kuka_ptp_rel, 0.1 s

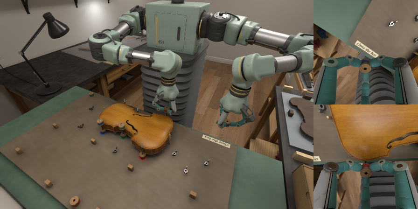R joints 84 -5 -98 103 -130 101 20, 342 118 920, 0 0 -100, -53 -85 0, 20, tips 0 -18 131, 16 9 131, -16 9 131. L joints 71 79 -79 130 -131 105 -6, 337 375 952, 0 0 -100, 91 -40 0, 20, tips 0 18 131, 16 -10 131, -15 -10 132. Torso joints 411. Base. Camera 845 346 1392, -68 -38 -62, -49 87 0

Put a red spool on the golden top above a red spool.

R: PTP_REL {A1 -0.32, A2 -0.02, A3 -0.28, A4 -0.18, A5 -0.24, A6 -0.25, A7 0.02}
R: GRIP(5.4)
L: PTP_REL {A1 -0.04, A2 0.06, A3 -0.02, A4 -0.07, A5 0.01, A6 -0.09, A7 -0.08}
L: GRIP(5.7)
